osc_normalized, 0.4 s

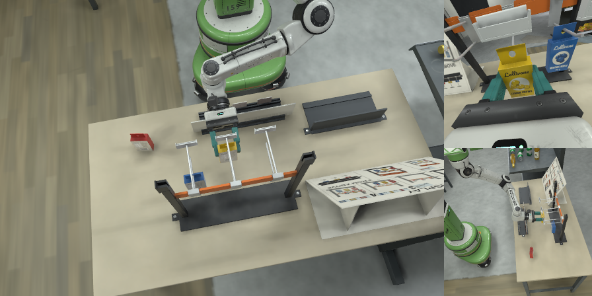R 866 -208 912, 97 -1 -23, -1 -100 0, 54. Base. Camera 1240 -252 1842, -38 3 -92, 19 98 -5

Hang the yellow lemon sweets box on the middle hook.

[0.077, -0.002, 0.005, 0.000, 0.000, 0.000, 0.06, 0.000, 0.000, 0.000]
